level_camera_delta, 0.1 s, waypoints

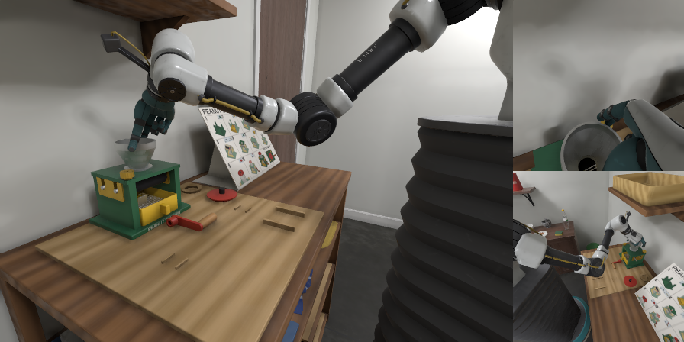R -274 104 553, -39 91 -12, -31 -1 95, 96, tips 15 -10 124, 24 104 125, 7 104 125, -10 40 63, -22 40 56. Base. Camera 303, 1 29 96, 100 -2 0

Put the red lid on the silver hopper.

R501499500499500501500t500500500i500500500m500501500r500500504l500500502 B500500500
